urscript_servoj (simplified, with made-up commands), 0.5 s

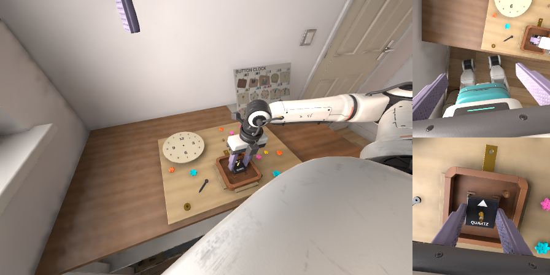R joints 62 87 -77 131 -102 76 63, 320 -352 63, 5 2 -100, -31 -95 -4, 55. L joints 150 -3 -103 55 -31 112 -117, 340 -30 531, 0 0 -100, 0 -100 0, 128. Torso joints 329. Base. Camera 136 -49 542, 57 -43 -70, -60 -80 0
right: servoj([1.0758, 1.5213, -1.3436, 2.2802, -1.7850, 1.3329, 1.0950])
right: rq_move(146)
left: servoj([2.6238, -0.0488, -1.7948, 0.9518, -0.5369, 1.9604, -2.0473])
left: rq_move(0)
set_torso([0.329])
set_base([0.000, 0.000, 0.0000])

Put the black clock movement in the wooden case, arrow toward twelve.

right: servoj([1.0447, 1.5508, -1.3641, 2.2893, -1.8139, 1.2630, 1.0858])
right: rq_move(164)
